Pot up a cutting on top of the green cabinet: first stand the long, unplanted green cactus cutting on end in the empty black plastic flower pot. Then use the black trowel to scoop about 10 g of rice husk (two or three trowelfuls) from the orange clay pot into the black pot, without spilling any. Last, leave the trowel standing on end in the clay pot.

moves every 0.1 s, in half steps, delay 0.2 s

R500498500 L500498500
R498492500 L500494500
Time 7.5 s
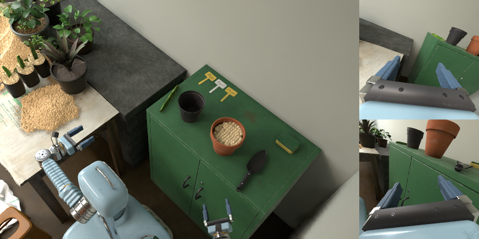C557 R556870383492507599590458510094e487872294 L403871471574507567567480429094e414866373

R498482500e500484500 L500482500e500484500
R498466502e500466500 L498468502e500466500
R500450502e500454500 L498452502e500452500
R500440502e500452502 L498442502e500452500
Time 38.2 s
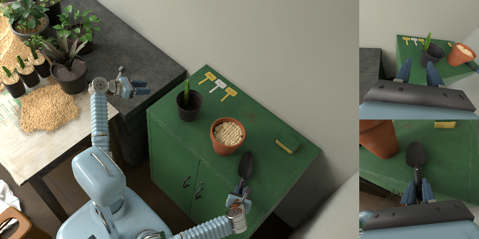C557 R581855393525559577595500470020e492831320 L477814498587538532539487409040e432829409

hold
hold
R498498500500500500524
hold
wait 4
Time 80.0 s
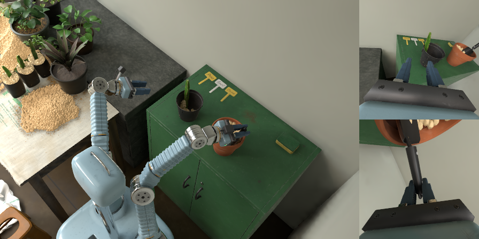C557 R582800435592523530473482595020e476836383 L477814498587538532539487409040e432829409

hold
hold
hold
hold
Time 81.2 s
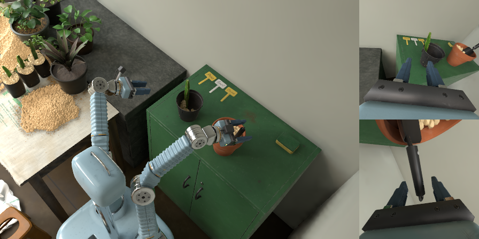C557 R582800435592523530473482595064e476836383 L477814498587538532539487409040e432829409

R480498492498496502500
R460498486495492505500
R440500478491486508500
R429502474488480511500
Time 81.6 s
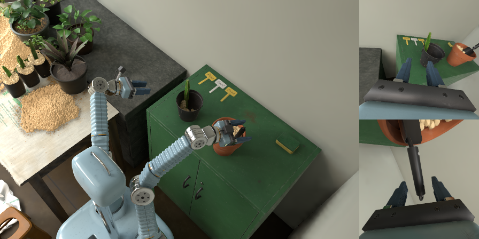C557 R581800435592524531473483595064e475836382 L477814498587538532539487409040e432829409

R425506475485472515500
R427506475479464519500
R427508475476458521500
R429508474474456524500
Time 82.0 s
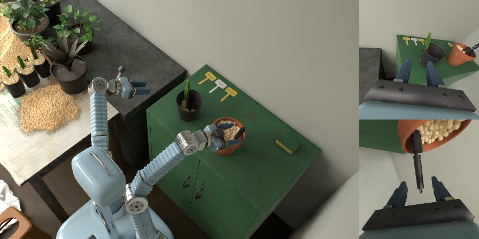C557 R568801431586532540462488592064e469833371 L477814498587538532539487409040e432829409

R438508478478462521500
R453506483483472516500
R474502491492484510500
hold
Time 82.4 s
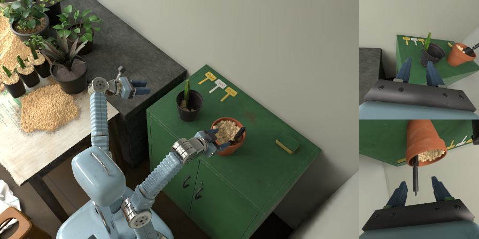C557 R555803426567550555439495579064e473829357 L477814498587538532539487409040e432829409

hold
hold
hold
hold
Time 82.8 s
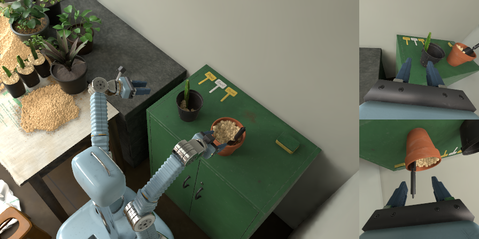C557 R552803425561555557434495575064e475829355 L477814498587538532539487409040e432829409

hold
hold
hold
hold
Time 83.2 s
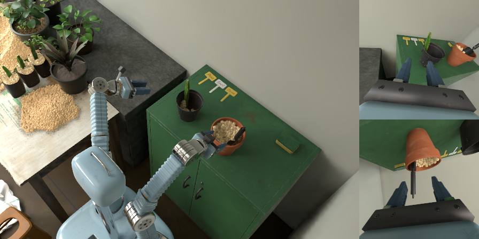C557 R552803425561555557434495575064e475829355 L477814498587538532539487409040e432829409

hold
hold
hold
hold
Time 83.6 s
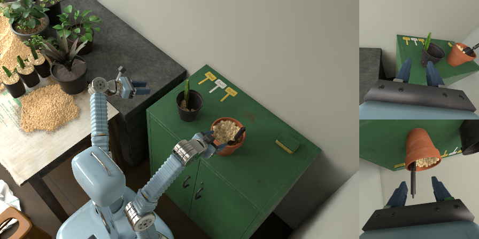C557 R552803425561555557434495575064e475829355 L477814498587538532539487409040e432829409

hold
hold
hold
hold
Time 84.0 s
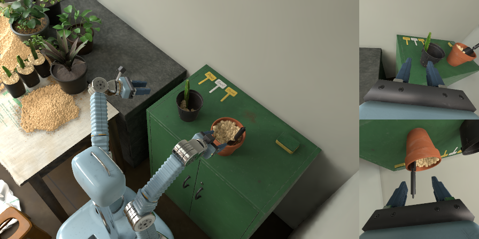C557 R552803425561555557434495575064e475829355 L477814498587538532539487409040e432829409

hold
hold
hold
hold
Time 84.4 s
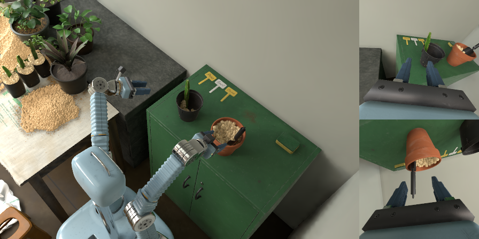C557 R552803425561555557434495575064e475829355 L477814498587538532539487409040e432829409

done
